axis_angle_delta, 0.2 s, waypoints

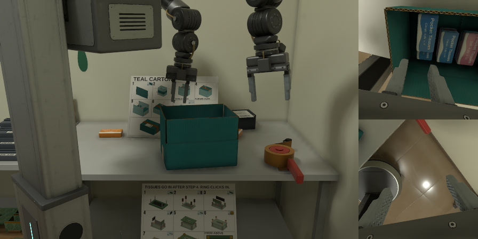R 436 -302 304, 2 -15 -99, 27 -95 15, 87. L 415 62 239, -14 3 -99, 68 -72 -12, 33. Base. Camera -384 -771 517, 66 69 -30, 72 -69 -1

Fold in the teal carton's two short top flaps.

right position: 3.4 6.5 -0.9; rotation: 0.20 0.16 0.97 7.6; gripper: 11.0
left position: -3.8 0.8 0.0; rotation: -0.96 0.27 -0.10 24.0; gripper: 0.0
base: 0.0 0.0 0.0
